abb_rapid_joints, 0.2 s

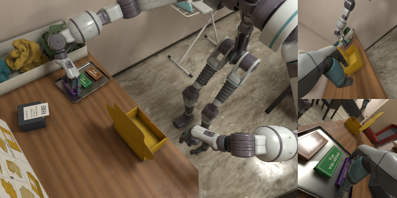R joints 75 43 -52 49 103 -76 -107, 827 -438 809, 25 2 -97, -7 100 0, 82, tips 21 -11 152, 21 129 153, 9 54 93. L joints 36 52 -15 113 88 -63 -61, 629 255 944, 35 -16 -92, -13 97 -22, 28, tips 21 -25 153, 22 -91 154, 9 -55 93. Torso joints 495. Base. Camera 1103 406 1895, -43 -38 -82, -76 64 10
T_ROB_R: MoveAbsJ [75.3,43.1,-51.7,49.2,102.7,-75.5,-107.3], vmax, fine, tool0;
T_ROB_R: g_MoveTo 82.0;
T_ROB_R: Set_thumb [21.1,-11.0,152.3];
T_ROB_R: Set_index [21.4,128.7,152.9];
T_ROB_R: Set_middle [8.5,54.0,93.0];
T_ROB_L: MoveAbsJ [36.2,52.3,-14.7,113.4,87.9,-63.4,-61.3], vmax, fine, tool0;
T_ROB_L: g_MoveTo 27.8;
T_ROB_L: Set_thumb [21.5,-24.7,153.5];
T_ROB_L: Set_index [21.8,-91.2,154.4];
T_ROB_L: Set_middle [8.8,-54.6,92.6];
Set_torso [494.9];
Set_base [0.0,0.0,0.0];

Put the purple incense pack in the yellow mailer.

T_ROB_R: MoveAbsJ [75.3,43.0,-51.7,49.0,102.7,-75.5,-107.5], vmax, fine, tool0;
T_ROB_R: g_MoveTo 64.8;
T_ROB_R: Set_thumb [21.1,1.0,155.3];
T_ROB_R: Set_index [21.4,117.7,155.9];
T_ROB_R: Set_middle [8.5,53.0,89.0];
T_ROB_L: Set_thumb [21.6,-24.8,153.5];
T_ROB_L: Set_index [21.7,-91.1,154.4];
T_ROB_L: Set_middle [8.8,-54.6,92.1];
